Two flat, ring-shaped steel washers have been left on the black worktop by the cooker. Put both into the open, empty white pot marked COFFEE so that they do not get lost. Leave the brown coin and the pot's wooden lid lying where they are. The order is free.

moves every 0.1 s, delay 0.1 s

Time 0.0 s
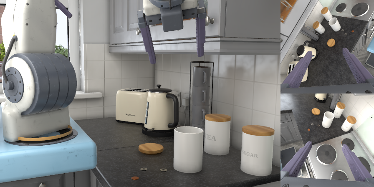C508 R519509396517565574598484491080e453438387 L428478532573568497459541419080e418438470

hold
R502502505501500499500
R504506512502499499500
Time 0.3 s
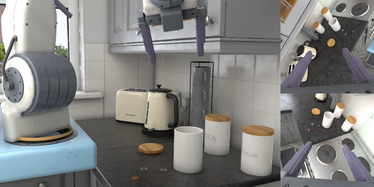C508 R519509396517565574598484491080e453438387 L428478532573568497459541419080e418438470

R508512524504498498500
R511518536506497497500
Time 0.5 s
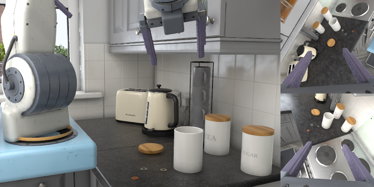C508 R520510398517564575598484492080e453438387 L428478532573568498459541419080e418438470

R513523547507497497500
R513525554508497497500
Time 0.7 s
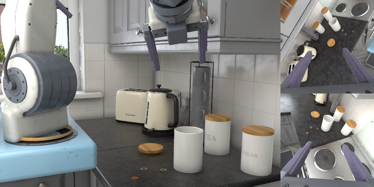C508 R522514405517561578598482493080e455438386 L428478532573568498459541419080e418438470

R512527557507497498500
R510528558507498499500
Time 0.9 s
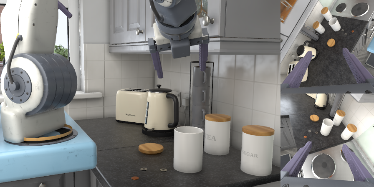C508 R524518415516557581598481494080e458438385 L428478532573568498459541419080e418438470

R507530558505499500500
R505531558505499501492
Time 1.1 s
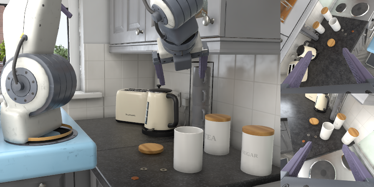C508 R526523425515554583598481495080e463439384 L428478532573568498459541419080e418438470

R502532557503500502500
R500534556503500503486
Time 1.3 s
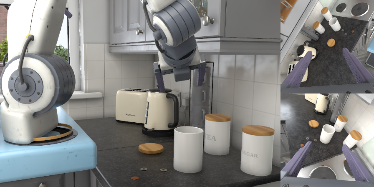C508 R526529436513552585598482495072e469439384 L428478532573568498459541419080e418438470

R497535555501500503500
R496537555500500503493
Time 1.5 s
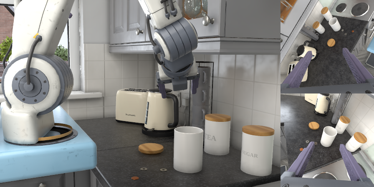C508 R526535446512551585599484495066e476441387 L428478532573568498459541419080e418438470

R494538554499500503500
R492540552499500504493
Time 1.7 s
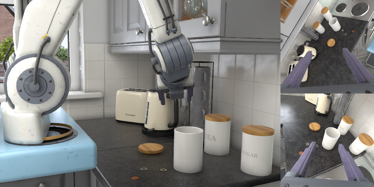C508 R525542455511552585599486495059e483443391 L428478532573568498459541419080e418438470

R490541550498499504500
R488543549497499504494
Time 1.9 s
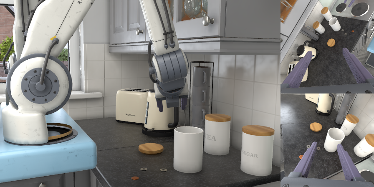C508 R523549464509553585599489496052e489446398 L428478532573568498459541419080e418438470

R486544547496499504500
R484546545496499504494
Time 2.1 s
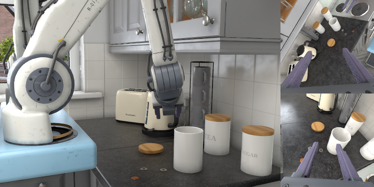C508 R521556473507555583600491497046e494451406 L428478532573568498459541419080e418438470

R483548542495499504500
R481549540495499504500
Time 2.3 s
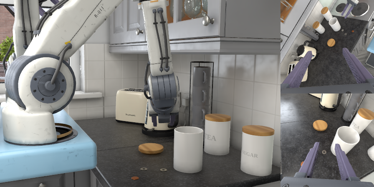C508 R518565481505557582600494498040e498456414 L428478532573568498459541419080e418438470

R480551536494499504500
R479554532493498503500
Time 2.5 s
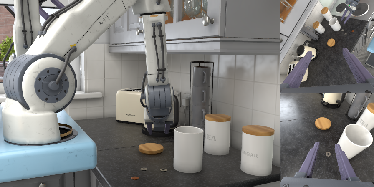C508 R514573488503560580600496499040e500462423 L428478532573568498459541419080e418438470

R479555526493498503500
R480555519493498502500
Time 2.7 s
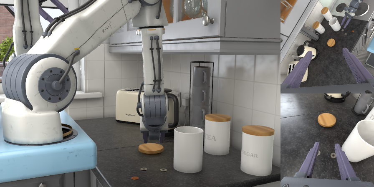C508 R511583493501563577600498500040e500469432 L428478532573568498459541419080e418438470

R483547512494499501500
R487537506495499501500
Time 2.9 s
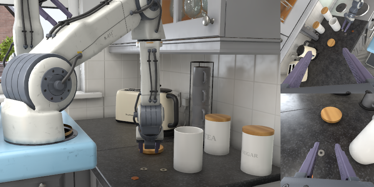C508 R506595497499567574600500502040e500479441 L428478532573568498459541419080e418438470

R491523502
R496512500
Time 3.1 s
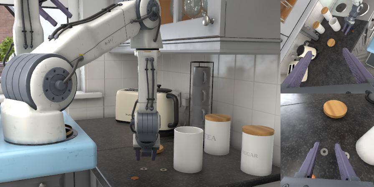C508 R505599497499569573600500502040e500481443 L428478532573568498459541419080e418438470

hold
hold
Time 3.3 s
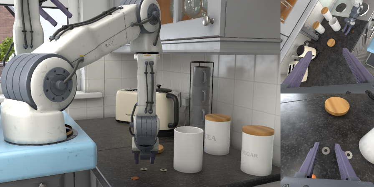C508 R504601497498569572600500502040e500484444 L428478532573568498459541419080e418438470

hold
R499506500500500500492
R498513499
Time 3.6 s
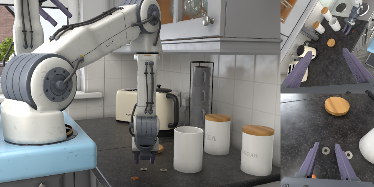C508 R504601497498569572600500502040e500484445 L428478532573568497459541419080e418438470

R498515499
R499511499
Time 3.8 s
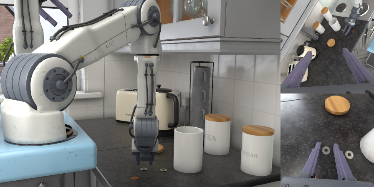C508 R504603497498569572600500502032e501486445 L428478532573568497459541419080e418438470

R499506500
hold
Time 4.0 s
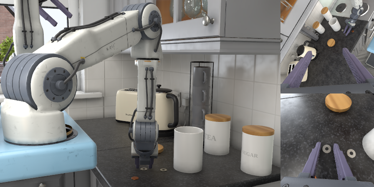C508 R504605497498569572600500502032e501488446 L428478532573568497459541419080e418438470

R500501500
R500501500499500500488
